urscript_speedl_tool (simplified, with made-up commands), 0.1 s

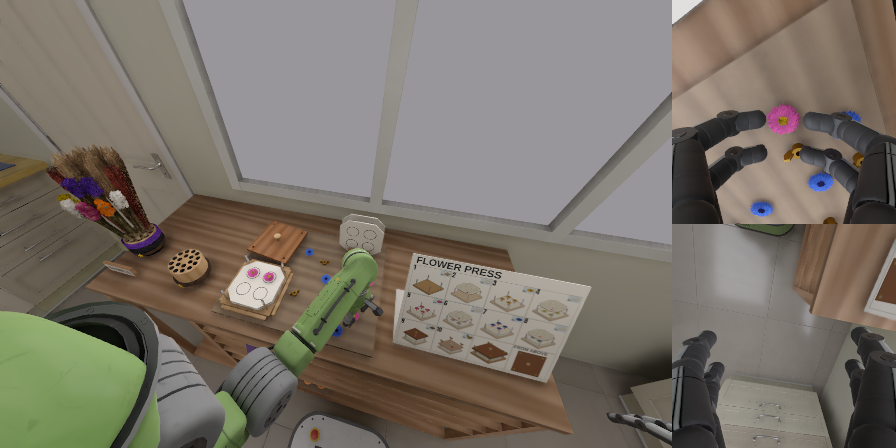R 585 602 -23, 0 100 0, 3 0 100, 126, tips 18 -74 147, 18 74 147, -18 74 147, -18 -74 147. L 56 716 321, 0 100 -1, -70 -1 -71, 31, tips 18 23 130, 18 -24 131, -18 -23 131, -18 23 130. Base. Camera 755, 0 70 72, 100 0 0

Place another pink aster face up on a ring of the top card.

right: speedl(in_tool([0.000, 0.000, 0.000, 0.00, 0.00, 0.00]), a=5)
right: rq_move(0)
right: set_thumb([0.000, 0.000, 0.000])
right: set_index([0.000, 0.000, 0.000])
right: set_middle([0.000, 0.000, 0.000])
right: set_ring([0.000, 0.000, 0.000])
left: speedl(in_tool([0.001, 0.001, 0.051, 0.00, 0.00, 0.00]), a=5)
left: rq_move(193)
left: set_thumb([0.000, 0.000, 0.000])
left: set_index([0.000, 0.000, 0.000])
left: set_middle([0.000, 0.000, 0.000])
left: set_ring([0.000, 0.000, 0.000])
set_base([0.000, 0.000, 0.00])
